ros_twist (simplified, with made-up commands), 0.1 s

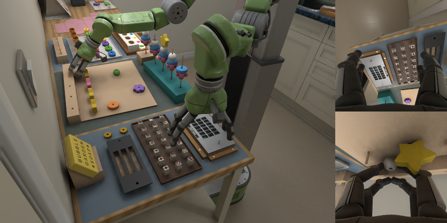R 651 -214 43, 61 -12 -78, 20 98 0, 25, tips 18 -21 146, 18 20 146, -18 6 141, -18 -7 141. L 347 424 148, 0 0 -100, 98 -18 0, 126, tips 18 74 147, 18 -74 147, -18 -74 147, -18 74 147. Base. Camera 581 799 576, -27 -72 -64, -94 34 2

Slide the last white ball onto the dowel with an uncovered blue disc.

right_twist: {linear: {x: -0.001, y: -0.007, z: 0.124}, angular: {x: 0.00, y: 0.00, z: 0.00}}
right_gripper: {position: 0.010}
right_thumb: {thumb_x: -0.001, thumb_y: -0.039, thumb_z: 0.018}
right_index: {index_x: 0.000, index_y: 0.053, index_z: 0.024}
right_middle: {middle_x: 0.000, middle_y: 0.053, middle_z: 0.025}
right_ring: {ring_x: 0.000, ring_y: -0.057, ring_z: 0.021}
left_twist: {linear: {x: 0.000, y: 0.000, z: 0.000}, angular: {x: 0.00, y: 0.00, z: 0.00}}
left_gripper: {position: 0.126}
left_thumb: {thumb_x: 0.000, thumb_y: 0.000, thumb_z: 0.000}
left_index: {index_x: 0.000, index_y: 0.000, index_z: 0.000}
left_middle: {middle_x: 0.000, middle_y: 0.000, middle_z: 0.000}
left_ring: {ring_x: 0.000, ring_y: 0.000, ring_z: 0.000}
cmd_vel: {linear: {x: 0.000, y: 0.000}, angular: {z: 0.00}}
